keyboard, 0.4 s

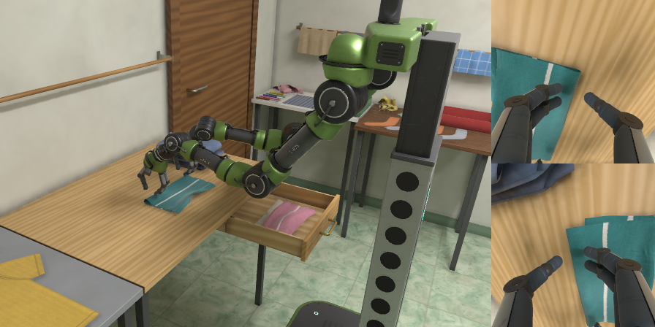R -225 776 1644, -18 98 9, 82 20 -53, 32, tips 0 -25 146, 12 24 147, -12 24 147. L -317 777 1466, -18 98 9, -94 -19 26, 32, tips 0 25 146, 12 -24 146, -12 -24 147. Base. Camera 1631, 2 41 91, 100 -5 0

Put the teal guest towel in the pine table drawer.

R> a1 f1 w1 L> a1 f1 B -1 0 0.0
